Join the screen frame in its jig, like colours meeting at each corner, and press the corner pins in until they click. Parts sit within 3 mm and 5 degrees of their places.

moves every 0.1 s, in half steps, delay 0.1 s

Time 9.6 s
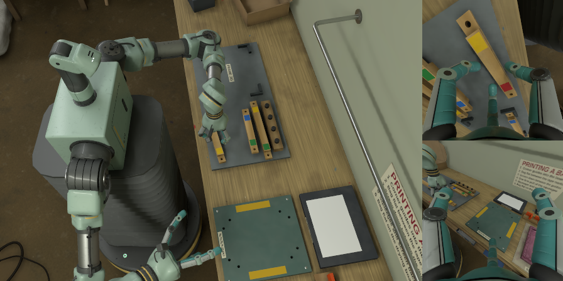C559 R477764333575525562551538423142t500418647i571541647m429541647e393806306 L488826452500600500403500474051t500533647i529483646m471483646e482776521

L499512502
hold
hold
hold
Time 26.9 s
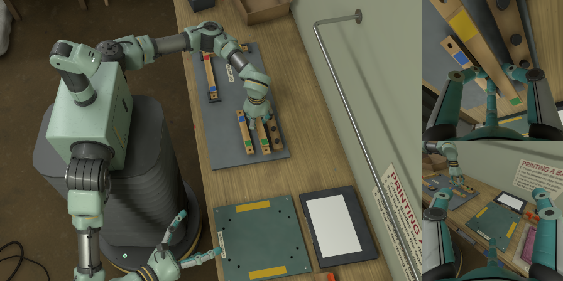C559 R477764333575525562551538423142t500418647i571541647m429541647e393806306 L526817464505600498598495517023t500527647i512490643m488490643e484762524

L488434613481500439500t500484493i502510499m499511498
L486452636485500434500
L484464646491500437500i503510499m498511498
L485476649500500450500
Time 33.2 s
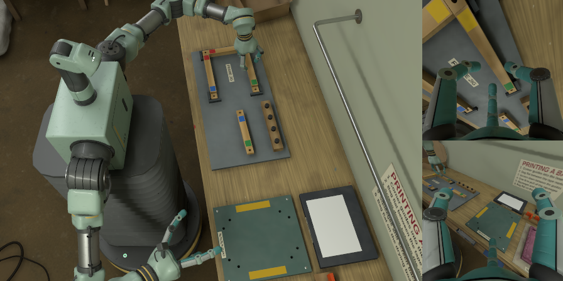C559 R477764333575525562551538423142t500418647i571541647m429541647e393806306 L522816534516599502598484515049t500533646i528484646m472484646e449758563

L473464366495500437500
L474472360489502441500
L475480354484502456500
L478486355482502472500
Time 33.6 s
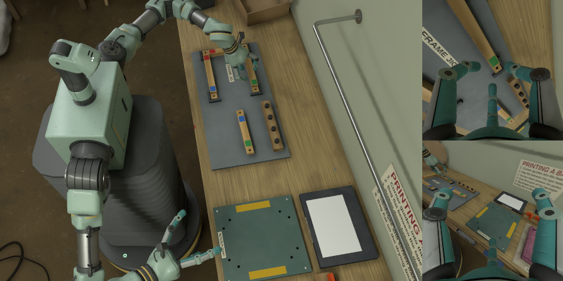C559 R477764333575525562551538423142t500418647i571541647m429541647e393806306 L520811513546589500588455515049t500533646i528484646m472484646e445762565

L479492353481504489500
L480496356483504504500
L482498357487504520500
L483502355492502538500
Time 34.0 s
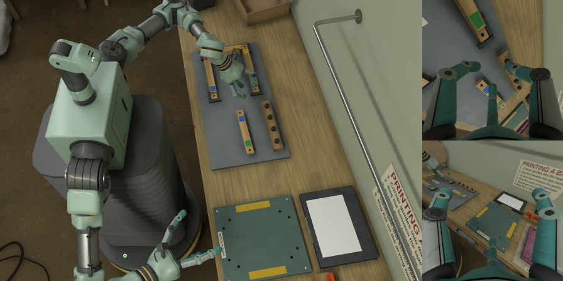C559 R477764333575525562551538423142t500418647i571541647m429541647e393806306 L517811490548587491587454518049t500533646i528484646m472484646e456766557

L485510356502502555500
L486514357511502564500
L487520370517500562500
L487524390518500554500
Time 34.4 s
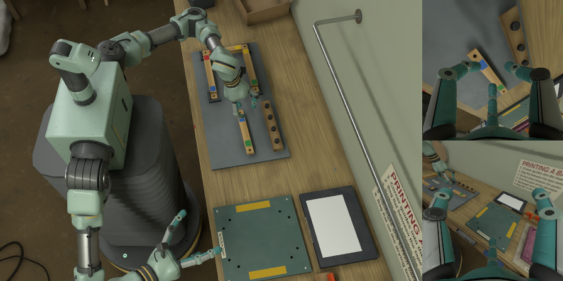C559 R477764333575525562551538423142t500418647i571541647m429541647e393806306 L515813468519598493597482517049t500533646i528484646m472484646e476765537

L490528423515500540500
L492526453510500526500
L494520478
hold
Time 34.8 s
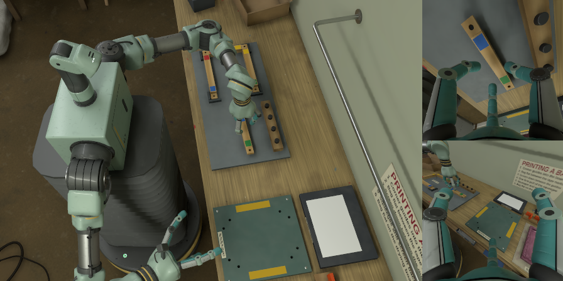C559 R477764333575525562551538423142t500418647i571541647m429541647e393806306 L514818458501600500599499516049t500533646i528484646m472484646e484765523

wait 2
L497498501500500500500
hold
L499502502
L499522502
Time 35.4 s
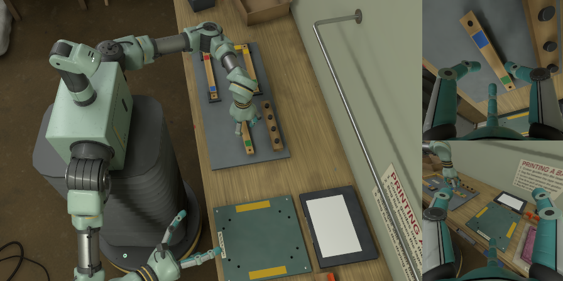C559 R477764333575525562551538423142t500418647i571541647m429541647e393806306 L513819458500600500599500516049t500533646i528484646m472484646e484765522

L499544502
L499554502
L499552502
L499536502
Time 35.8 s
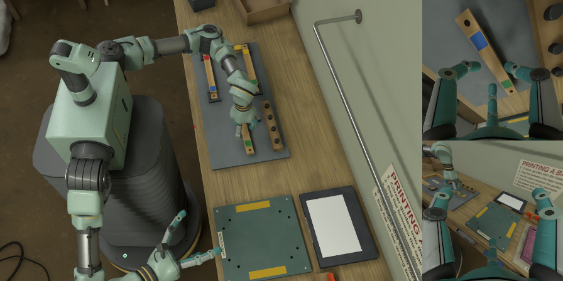C559 R477764333575525562551538423142t500418647i571541647m429541647e393806306 L513824458500600500599500516049t500533646i528484646m472484646e484768522

L497524503
hold
hold
L499500502
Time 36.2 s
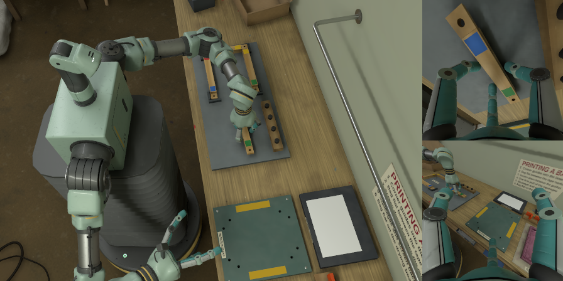C559 R477764333575525562551538423142t500418647i571541647m429541647e393806306 L513829458500600500599500516049t500533646i528484646m472484646e483772521

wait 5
L497498503
hold
L496498505
hold
hold
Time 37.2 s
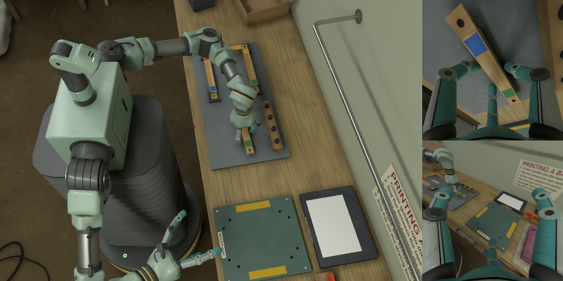C559 R477764333575525562551538423142t500418647i571541647m429541647e393806306 L513829458500600500599500516049t500533646i528484646m472484646e483772522

hold
hold
Lt500492500i493504500m506504500
Lt500489500i490505500m509505500
Lt500489500i490506500m510505500
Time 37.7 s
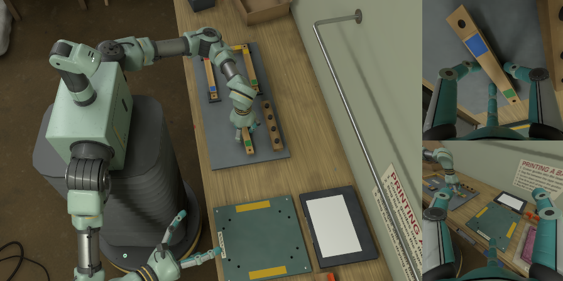C559 R477764333575525562551538423142t500418647i571541647m429541647e393806306 L513829458500600500599500516039t500527647i524486646m476486646e483772522

Lt500499500i499501500m501500500
Lt500495497i495504497m504504497
Lt500489494i489508493m510508493
L499498502t500487494i486510492m514510492
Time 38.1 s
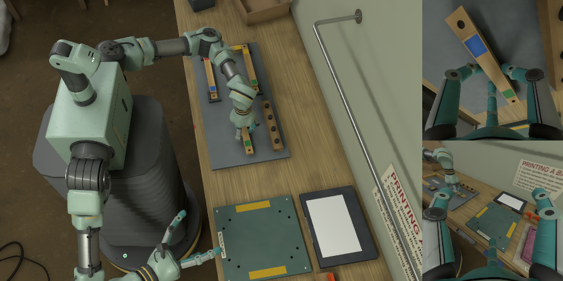C559 R477764333575525562551538423142t500418647i571541647m429541647e393806306 L513829458500600500599500516031t500525646i518487645m481487645e483772522

hold
L499490502t500485494i492509496m508509496
L497480501i494508496m506508497
L497460501
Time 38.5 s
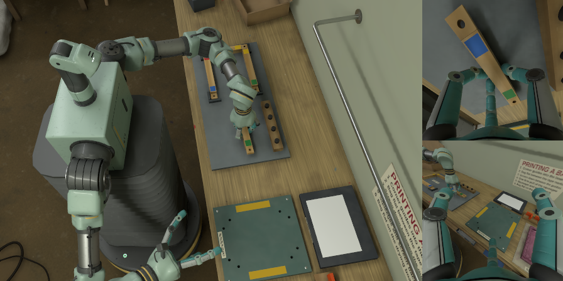C559 R477764333575525562551538423142t500418647i571541647m429541647e393806306 L513829458500600500599500516022t500525646i511489642m489489642e483771522

L497438501
L498428505499494497500
L497432512498480495500
L494442528494464489500
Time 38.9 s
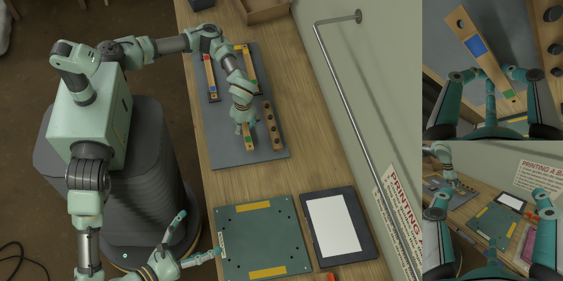C559 R477764333575525562551538423142t500418647i571541647m429541647e393806306 L513819458501600500598499519022t500525646i510489642m490489642e484766523

L491450551488446482500
L488458573484434478500
L485468589481424474500
L483478599482420477500
